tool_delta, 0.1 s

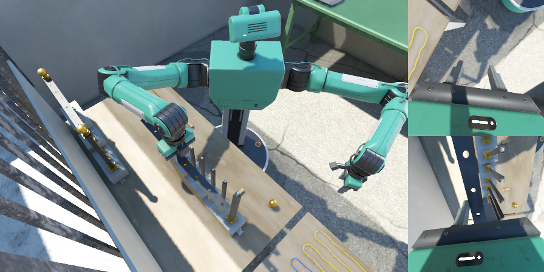R -105 708 381, -1 100 0, 76 0 65, 30. L 548 969 379, 0 100 0, 35 0 94, 54. Base. Camera 1121, -3 84 55, 100 3 0

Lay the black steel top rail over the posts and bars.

R500532497500500500472 L500501500 B500500500
